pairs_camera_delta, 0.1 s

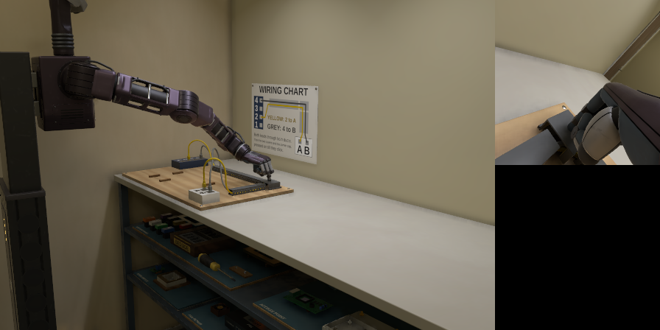R 74 49 1748, 35 93 11, 82 -25 -52, 0, tips 17 37 68, 14 40 105, 5 37 62, -9 34 56, -19 32 51. Base. Camera 1287, 0 -98 -20

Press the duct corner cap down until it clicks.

position x=+0 y=+13 z=+2 rotation rx=+0.0 ry=-0.2 rz=+0.6 thumb thumb_x=+0 thumb_y=+0 thumb_z=+0 index index_x=+0 index_y=+2 index_z=+1 middle middle_x=+0 middle_y=+0 middle_z=+0 ring ring_x=+0 ring_y=+0 ring_z=+0 little little_x=+0 little_y=+0 little_z=+0 | base forward=+0 left=+0 turn_left=+0.0
